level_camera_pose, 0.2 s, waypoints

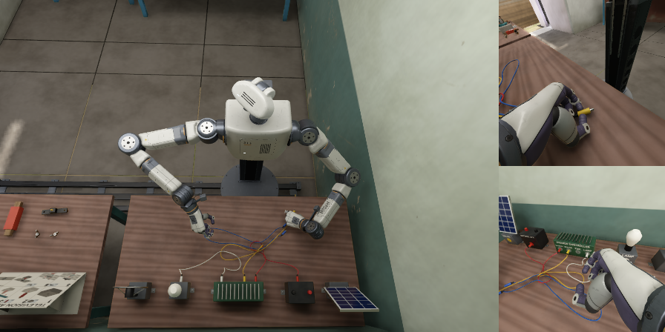R -119 1310 273, 62 79 -1, -3 0 -100, 12, tips 17 28 106, 18 66 107, 6 44 74, -10 40 66, -21 39 60. L 296 1520 395, 13 91 39, 94 1 -34, 0, tips 18 -35 106, 19 -55 108, 6 -44 64, -10 -41 57, -21 -40 52. Base. Camera 1518, 3 91 41, 100 -4 0
R470828318562579499497500400012t500500500i500500500m500500500r500500500l500500500 L574880349513591539594501466000t500500500i500500500m500500500r500500500l500500500 B500500500

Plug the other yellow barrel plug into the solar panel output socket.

R470827318562579499497500400012m500500499r500500499l501500500 L574870349514591539594501466000t501490495i503511493m500499498l500499499
